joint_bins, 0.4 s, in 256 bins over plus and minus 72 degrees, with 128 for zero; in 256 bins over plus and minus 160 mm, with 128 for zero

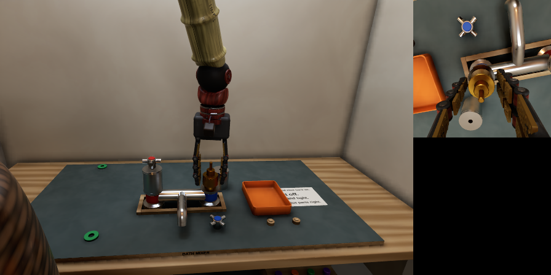R joints 20 43 33 73 1 29 -25, 623 -218 103, 1 0 -100, -8 100 0, 53. Torso joints 417. Base. Camera -3 -287 448, 93 12 -34, 14 -99 3

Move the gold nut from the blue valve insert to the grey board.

128 128 128 128 128 128 128 26 128 128 128 128
